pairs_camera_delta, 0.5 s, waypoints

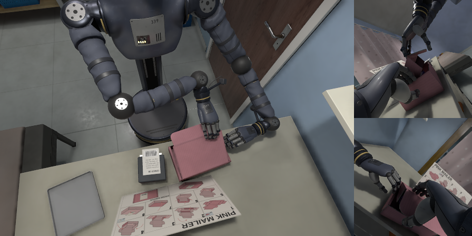R 148 42 825, 6 62 78, 34 72 -61, 79, tips 15 0 125, 21 94 125, 4 94 125, -12 94 122, -28 95 107. L 235 105 886, -70 52 49, 61 7 79, 24, tips 15 -27 124, 21 -67 125, 4 -66 125, -12 -67 121, -27 -69 109. Base. Camera 1739, 4 -39 -92

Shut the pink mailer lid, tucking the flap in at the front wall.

R: position x=+8 y=+30 z=+12 rotation rx=-9.4 ry=+3.1 rz=-1.8 grip=-12 thumb thumb_x=+0 thumb_y=+1 thumb_z=+0 index index_x=+0 index_y=-1 index_z=+0 middle middle_x=-1 middle_y=-1 middle_z=+0 ring ring_x=+0 ring_y=-2 ring_z=+0 little little_x=+0 little_y=-1 little_z=+0 | L: position x=-1 y=+3 z=+9 rotation rx=+1.2 ry=+0.7 rz=-0.4 grip=-15 thumb thumb_x=+0 thumb_y=+0 thumb_z=+0 index index_x=+1 index_y=+4 index_z=-1 middle middle_x=+0 middle_y=+10 middle_z=-3 ring ring_x=+0 ring_y=-1 ring_z=+0 little little_x=+0 little_y=-1 little_z=+0 | base forward=+0 left=+0 turn_left=+0.0
